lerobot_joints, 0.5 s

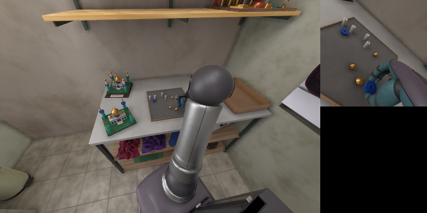R joints 47 22 2 107 45 25 -68, 457 -304 891, 0 0 -100, 97 -25 0, 26, tips 15 25 125, 24 67 125, 7 66 125, -10 40 61, -21 40 55. Torso joints 578. Base. Camera 13 114 1466, 62 -33 -71, -47 -88 0
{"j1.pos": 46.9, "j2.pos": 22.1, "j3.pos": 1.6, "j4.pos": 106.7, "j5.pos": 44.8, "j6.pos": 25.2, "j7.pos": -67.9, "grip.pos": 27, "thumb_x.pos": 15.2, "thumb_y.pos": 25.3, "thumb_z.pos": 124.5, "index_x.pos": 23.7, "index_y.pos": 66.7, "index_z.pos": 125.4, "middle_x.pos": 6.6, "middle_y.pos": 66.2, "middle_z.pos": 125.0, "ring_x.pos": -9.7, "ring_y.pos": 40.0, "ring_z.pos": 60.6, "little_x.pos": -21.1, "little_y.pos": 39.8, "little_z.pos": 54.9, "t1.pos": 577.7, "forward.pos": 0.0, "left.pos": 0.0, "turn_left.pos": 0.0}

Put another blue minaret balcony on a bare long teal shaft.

{"j1.pos": 25.1, "j2.pos": 13.9, "j3.pos": -3.0, "j4.pos": 108.6, "j5.pos": 28.3, "j6.pos": 24.6, "j7.pos": -40.5, "grip.pos": 12, "thumb_x.pos": 16.3, "thumb_y.pos": 37.7, "thumb_z.pos": 121.5, "index_x.pos": 22.9, "index_y.pos": 61.3, "index_z.pos": 124.6, "middle_x.pos": 6.4, "middle_y.pos": 60.7, "middle_z.pos": 123.4, "ring_x.pos": -9.6, "ring_y.pos": 41.0, "ring_z.pos": 56.8, "little_x.pos": -21.4, "little_y.pos": 41.6, "little_z.pos": 51.0, "t1.pos": 577.7, "forward.pos": 0.0, "left.pos": 0.2, "turn_left.pos": 0.0}
